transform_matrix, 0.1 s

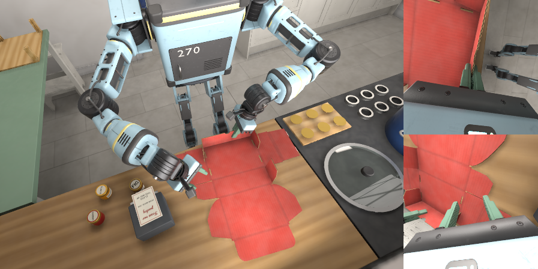R 572 -143 913, -4 42 -91, 48 -79 -38, 56. L 409 51 889, 1 -35 -94, -100 1 -1, 3. Base. Camera 866 -161 1629, -55 9 -83, 25 97 -6
right matrix: 0.874 0.485 -0.038 0.572 0.454 -0.786 0.420 -0.143 0.173 -0.384 -0.907 0.913; gripper: 0.056
left matrix: -0.011 -1.000 0.007 0.409 -0.938 0.007 -0.347 0.051 0.347 -0.010 -0.938 0.889; gripper: 0.003
base: 0.000 0.000 0.000

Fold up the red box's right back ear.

right matrix: 0.982 0.185 -0.022 0.591 0.176 -0.880 0.442 -0.149 0.062 -0.438 -0.897 0.917
left matrix: -0.017 -1.000 0.000 0.409 -0.926 0.016 -0.376 0.052 0.376 -0.007 -0.927 0.890; gripper: 0.000
